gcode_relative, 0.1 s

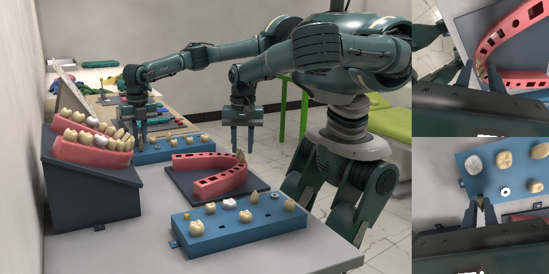R 581 -215 78, 1 0 -100, -100 0 -1, 15. L 344 30 96, -1 0 -100, 87 -49 0, 32. Base. Camera 799 886 469, -35 -88 -33, -92 38 -2

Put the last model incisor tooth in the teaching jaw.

T1 G91 G1 X-6.4 Y5.6 Z16.5 A0.3 B0.4 C2.0 S10.2
T2 G91 G1 X3.9 Y11.8 Z1.9 A0.0 B0.0 C2.0 S32.1
